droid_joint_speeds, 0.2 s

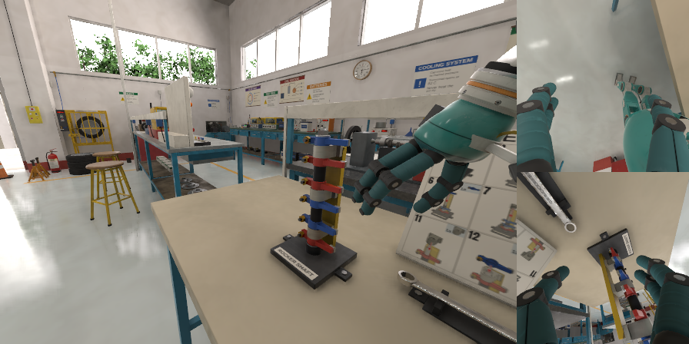R joints 86 74 -77 117 82 -56 -41, 486 -172 164, 34 28 -90, -32 93 18, 96, tips 0 -58 146, 12 55 147, -12 54 147. L joints 91 115 -54 126 -58 102 -42, 271 381 344, 0 1 -100, 16 -99 -1, 126, tips 0 75 145, 12 -74 147, -12 -74 147. Torso joints 479. Base. Head 5 15. Camera 201 8 282, 96 8 -26, 9 -100 0

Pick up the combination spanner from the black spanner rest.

[0.02, 0.11, -0.05, -0.02, 0.26, -0.18, 1.19, 0.34, 0.000, 0.017, 0.001, 0.000, -0.032, 0.000, 0.000, -0.035, -0.005, -0.01, -0.01, -0.01, 0.00, -0.01, -0.01, 0.00, 0.00, 0.000, 0.000, 0.000, 0.000, 0.000, 0.000, 0.000, 0.000, 0.000, 0.003, 0.000, 0.000, 0.00, 0.00, 0.00]
